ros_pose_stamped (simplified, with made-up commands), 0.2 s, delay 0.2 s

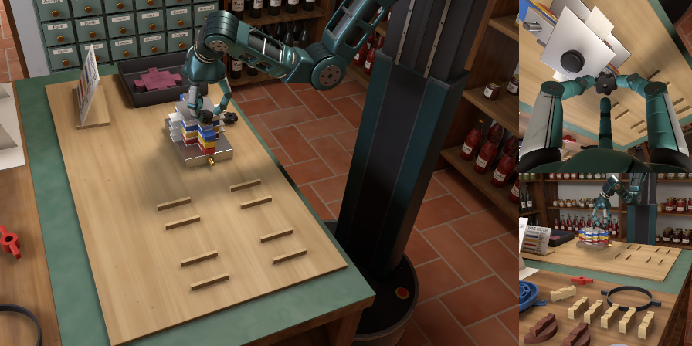R 431 -250 161, 0 0 -100, 15 99 0, 39, tips 0 -28 152, 24 14 153, -24 14 152. Base. Camera 1082 557 856, -55 -52 -65, -72 69 6
pose: {position: {x: 0.4308, y: -0.2498, z: 0.1605}, orientation: {x: -0.075, y: -0.997, z: -0.002, w: 0.002}}
gripper: {position: 0.0389}
thumb: {thumb_x: 0.0000, thumb_y: -0.0278, thumb_z: 0.1523}
index: {index_x: 0.0241, index_y: 0.0139, index_z: 0.1528}
middle: {middle_x: -0.0239, middle_y: 0.0138, middle_z: 0.1524}
base: {forward: 0.0000, left: 0.0000, turn_left: 0.000}

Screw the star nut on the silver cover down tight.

pose: {position: {x: 0.4302, y: -0.2498, z: 0.1558}, orientation: {x: 0.243, y: -0.970, z: -0.002, w: 0.000}}
gripper: {position: 0.0384}
thumb: {thumb_x: 0.0000, thumb_y: -0.0282, thumb_z: 0.1516}
index: {index_x: 0.0235, index_y: 0.0134, index_z: 0.1527}
middle: {middle_x: -0.0237, middle_y: 0.0137, middle_z: 0.1529}
